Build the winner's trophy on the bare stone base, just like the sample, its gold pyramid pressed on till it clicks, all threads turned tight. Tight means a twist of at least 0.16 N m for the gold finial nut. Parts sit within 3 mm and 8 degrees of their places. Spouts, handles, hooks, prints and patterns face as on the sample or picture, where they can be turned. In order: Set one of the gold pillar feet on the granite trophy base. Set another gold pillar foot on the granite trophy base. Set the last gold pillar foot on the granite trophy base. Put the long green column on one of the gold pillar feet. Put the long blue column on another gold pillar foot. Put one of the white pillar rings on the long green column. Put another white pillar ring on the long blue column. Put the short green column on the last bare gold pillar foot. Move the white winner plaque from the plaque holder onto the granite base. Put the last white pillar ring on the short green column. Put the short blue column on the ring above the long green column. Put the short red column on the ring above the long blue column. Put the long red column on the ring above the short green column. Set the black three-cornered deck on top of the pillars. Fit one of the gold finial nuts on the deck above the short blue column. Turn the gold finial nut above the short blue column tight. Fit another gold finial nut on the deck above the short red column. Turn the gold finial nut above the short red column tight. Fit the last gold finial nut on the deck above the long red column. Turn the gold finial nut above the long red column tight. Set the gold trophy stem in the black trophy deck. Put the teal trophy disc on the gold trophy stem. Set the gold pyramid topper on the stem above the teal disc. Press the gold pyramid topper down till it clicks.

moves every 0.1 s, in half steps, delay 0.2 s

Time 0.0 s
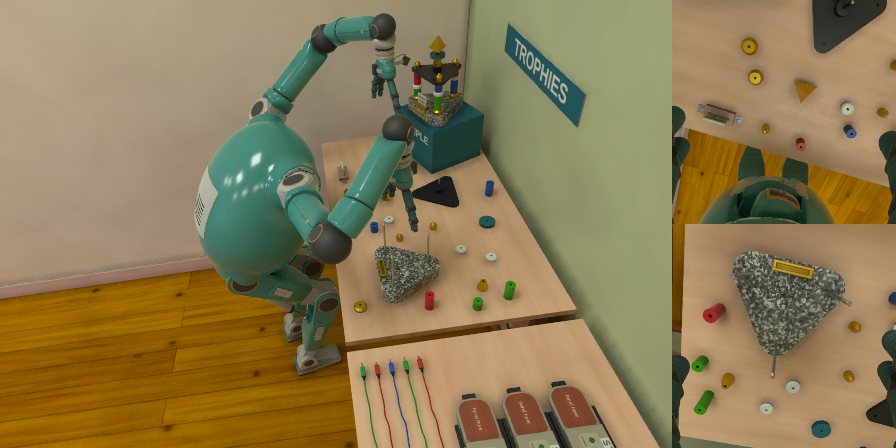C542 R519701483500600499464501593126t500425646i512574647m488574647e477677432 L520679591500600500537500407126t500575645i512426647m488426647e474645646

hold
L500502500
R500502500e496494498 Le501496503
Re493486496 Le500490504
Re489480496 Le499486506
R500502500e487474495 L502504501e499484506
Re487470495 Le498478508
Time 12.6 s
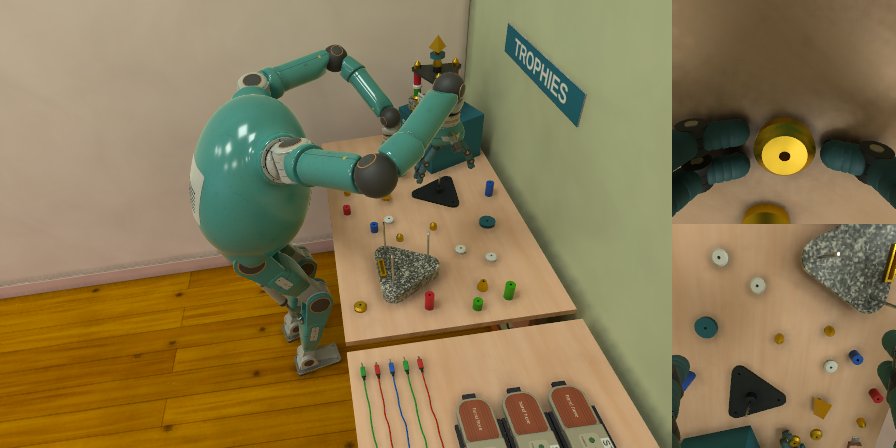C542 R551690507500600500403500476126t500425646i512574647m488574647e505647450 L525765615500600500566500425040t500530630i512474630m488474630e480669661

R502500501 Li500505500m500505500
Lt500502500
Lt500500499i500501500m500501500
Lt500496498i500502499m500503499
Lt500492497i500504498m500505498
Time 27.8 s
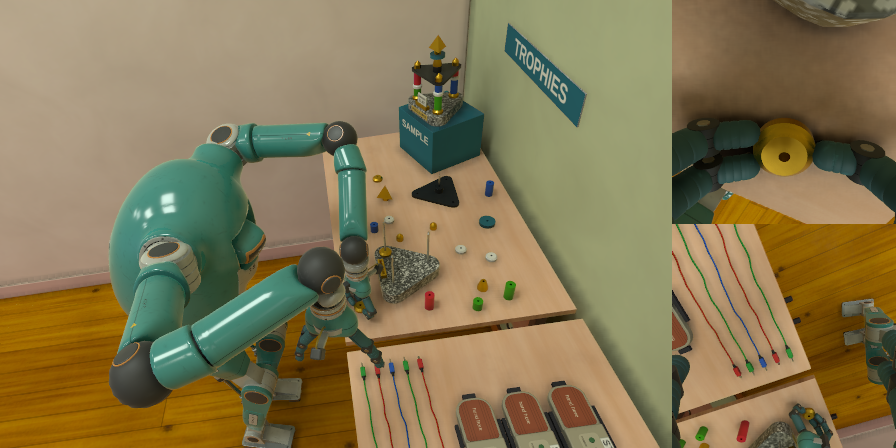C542 R480690372500600500402500522126t500425646i512574647m488574647e413647342 L488765457499600500554501416030t500525629i512478630m488478630e484664517

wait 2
L502482501500494500500
L502458501500486500500
L502428501501466498500
L502410501500448500500e490430515
L506400501500438500500
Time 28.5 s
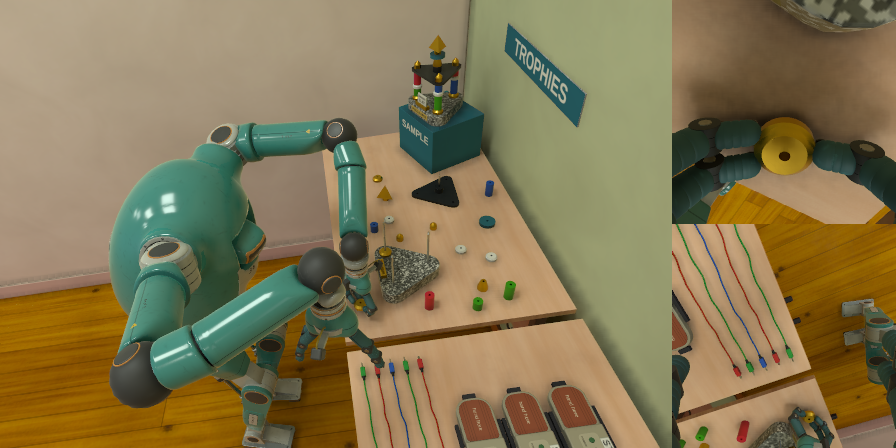C542 R480690372500600500402500522126t500425646i512574647m488574647e413647342 L488759457500600500561501421030t500525629i512478631m488479631e483658519

L509396500500434500500
L515394501500434500500
L525398505502432501500
L542408507502432501500
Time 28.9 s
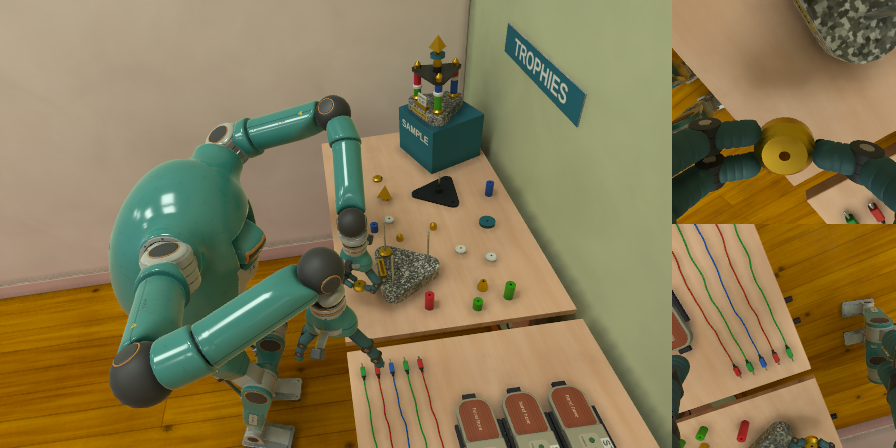C542 R480690372500600500402500522126t500425646i512574647m488574647e413647342 L489737457500600499590500457030t500525629i512478631m488479631e480642523

L559424509500434500500
L576458515500436500500
L584492517502442501500
L573506513500456500500
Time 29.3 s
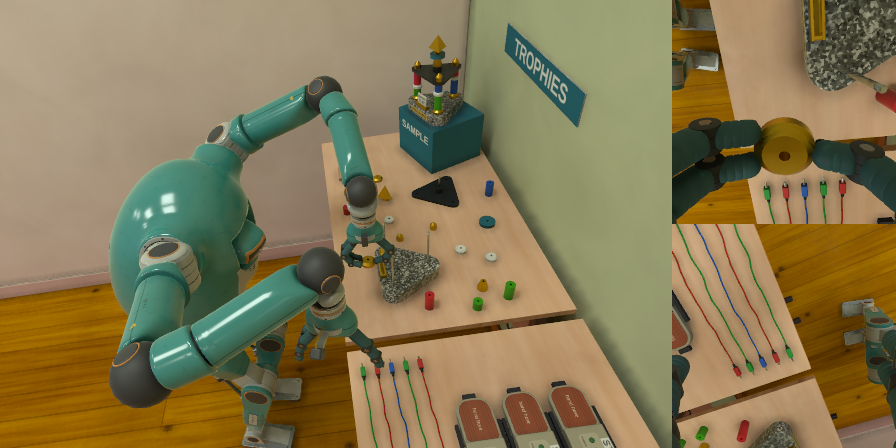C542 R480690372500600500402500522126t500425646i512574647m488574647e413647342 L500718459500600499600500507030t500525629i512478631m488479631e477636525

L551506507500468500500
L525502505501484498500
L506500501501496498500
hold
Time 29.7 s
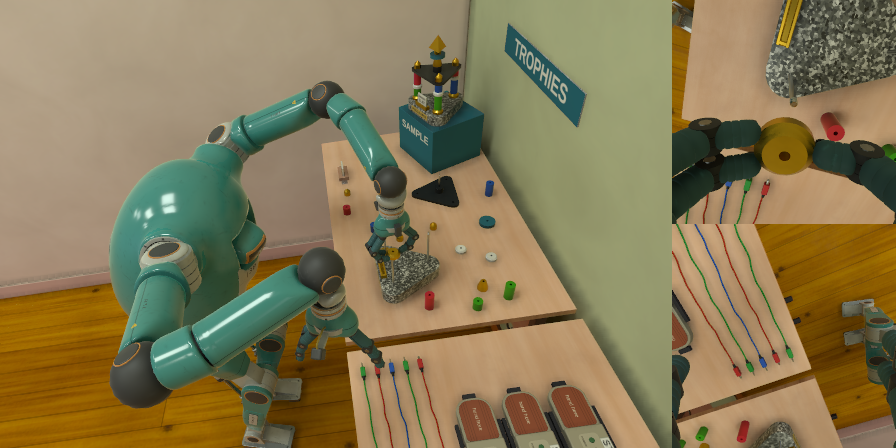C542 R480690372500600500402500522126t500425646i512574647m488574647e413647342 L514718461499600500593501538030t500525629i512478631m488479631e479639523

hold
L493506512e499492511
L489510524e497488521
L489512524e499492522
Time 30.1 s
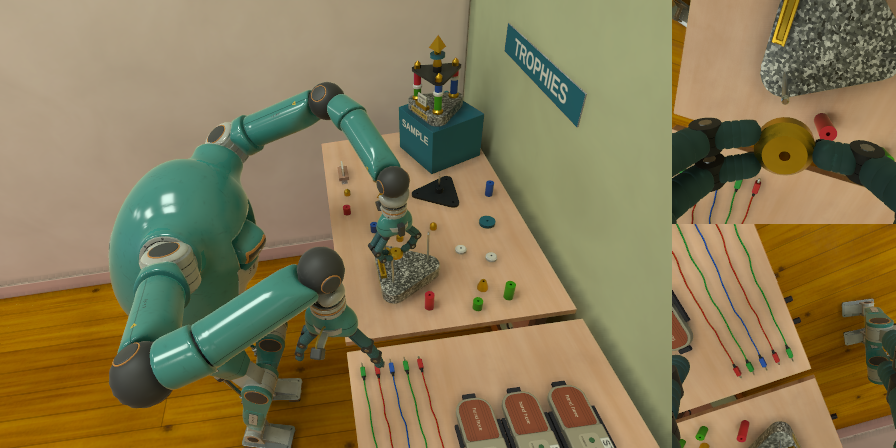C542 R480690372500600500402500522126t500425646i512574647m488574647e413647342 L514719461500600500592500538030t500525629i512478631m488479631e478639524

L493514517e502500517
L495516509e502502508
L499512502
L500510500i500508497m500508496
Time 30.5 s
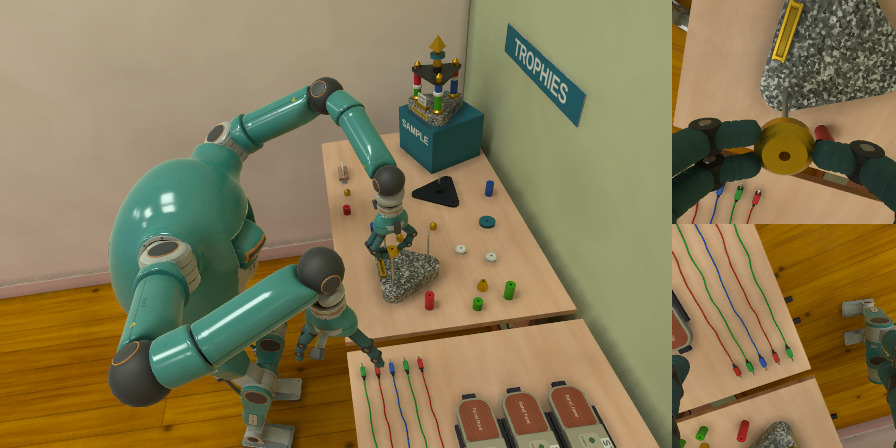C542 R480691372500600500402500522126t500425646i512574647m488574647e413647342 L512721466500600500592500538030t500525629i512478631m488479631e479638527

L500512500
L500510500
L500508500
L500506500
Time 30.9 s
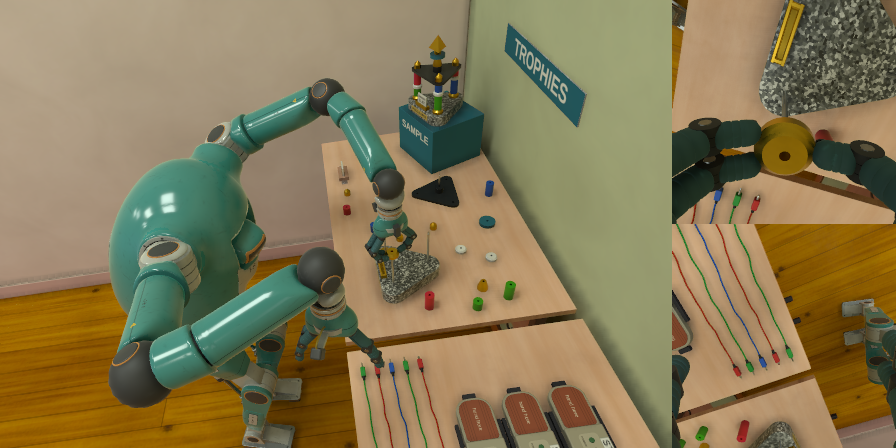C542 R480690372500600500402500522126t500425646i512574647m488574647e413647342 L512724466500600500592500538030t500525629i512478631m488479631e479639527

hold
hold
hold
L500516500498500499500
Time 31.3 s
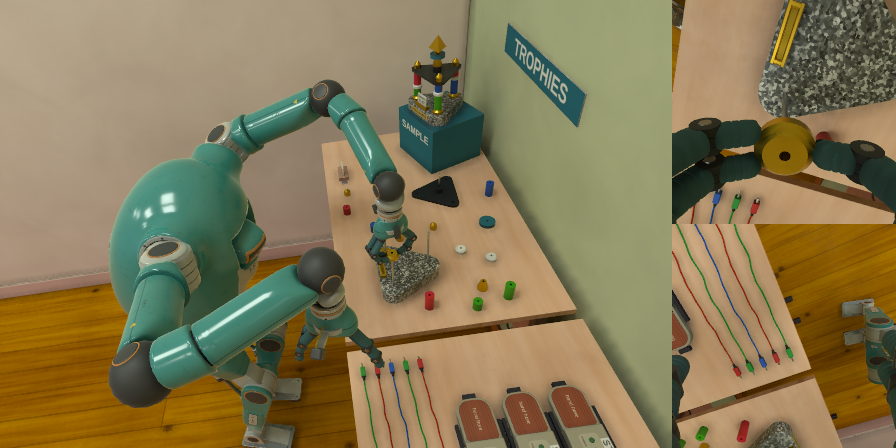C542 R480690372500600500402500522126t500425646i512574647m488574647e413647342 L512725466500600500592500538030t500525629i512478631m488479631e479639527

L500534500495500497500
L499542502483500493500
L499540502472500489500
L499538502468500487500
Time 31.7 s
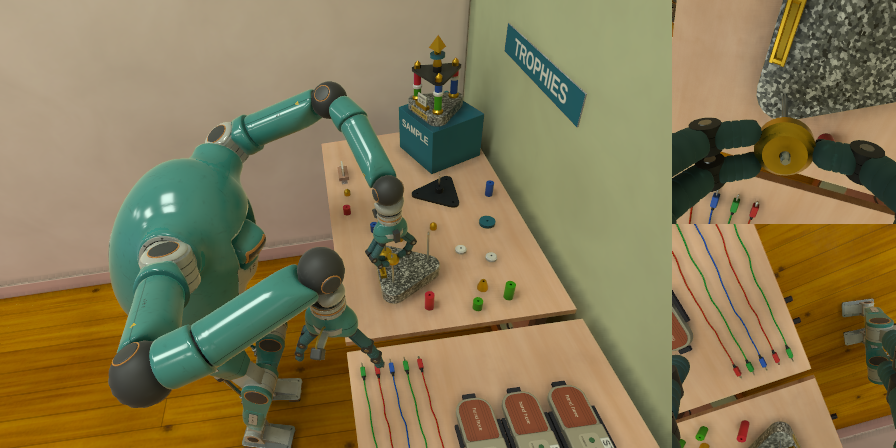C542 R480690372500600500402500522126t500425646i512574647m488574647e413647342 L512731466503600494592500538030t500525629i512478631m488479631e480642530

L499538502468500487500
L499540502468500487500
L497542501468500487500
L497554501480500491500e506520510
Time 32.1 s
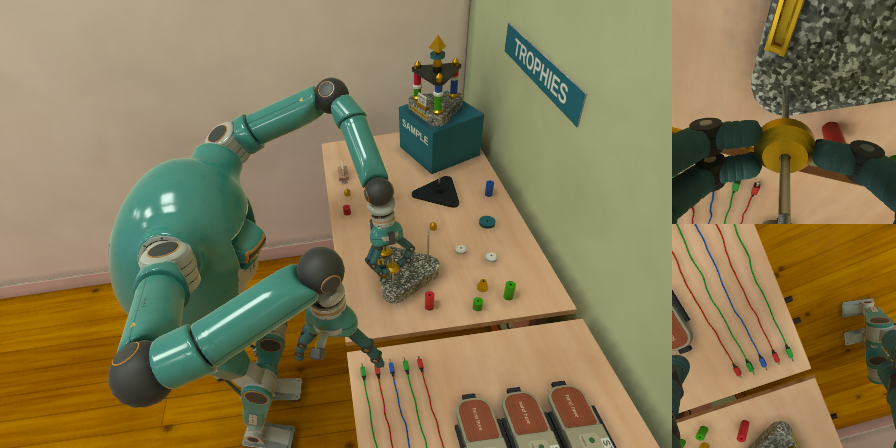C542 R480690372500600500402500522126t500425646i512574647m488574647e413647342 L512739465512595470593500538029t500525629i512479630m488479631e481645541

L497564501490500497500e509524487
L497556501e510528485
L498538499
L498524499
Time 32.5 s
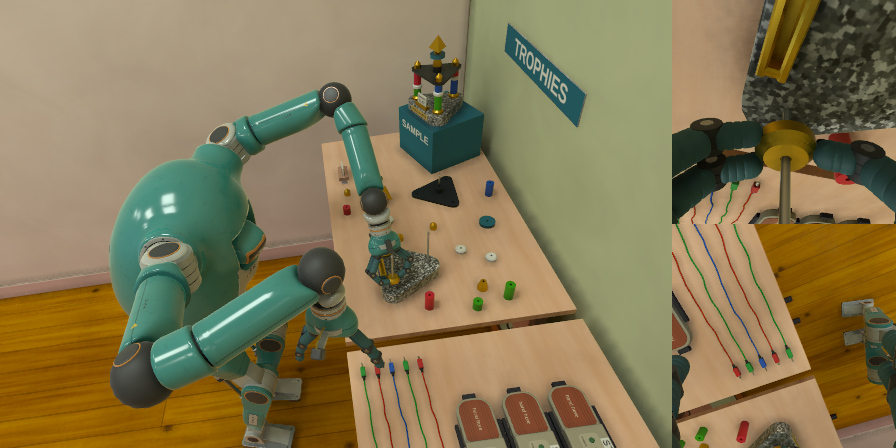C542 R480690372500600500402500522126t500425646i512574647m488574647e413648342 L512751465516591461593500538029t500526629i512480629m488480631e482650542

hold
hold
Lt500491497i500505499m500507496
L500502500t500493498i500504499m500505497
Lt500498499i500502500m500502499
